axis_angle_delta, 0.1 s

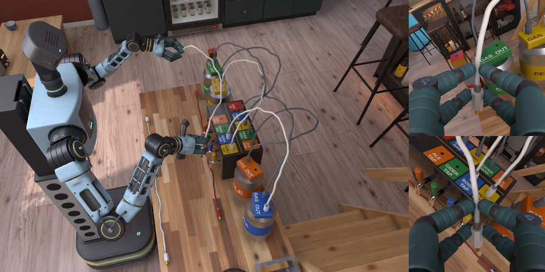R 526 -194 257, 74 34 -59, 59 -74 32, 1, tips 18 -9 129, 19 9 129, -19 13 130, -19 -13 130. L 534 354 287, 94 -10 -34, -23 -91 -36, 2, tips 18 9 129, 19 -9 129, -19 -12 130, -19 14 130. Base. Camera 399 -929 1206, 11 63 -77, 98 -21 -3

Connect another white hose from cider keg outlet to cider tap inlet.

right position: 4.2 4.4 0.7; rotation: 0.56 -0.58 -0.59 19.6; gripper: 0.0; thumb: 0.0 2.2 -1.3; index: 0.0 -3.3 -2.4; middle: 0.0 -3.8 -2.6; ring: 0.0 3.8 -2.6
left position: 3.6 -1.9 0.8; rotation: -0.54 -0.63 0.56 20.5; gripper: 0.0; thumb: 0.0 -2.1 -1.2; index: 0.0 3.1 -2.1; middle: 0.0 3.4 -2.2; ring: 0.0 -3.5 -2.2
base: 0.0 0.0 0.0
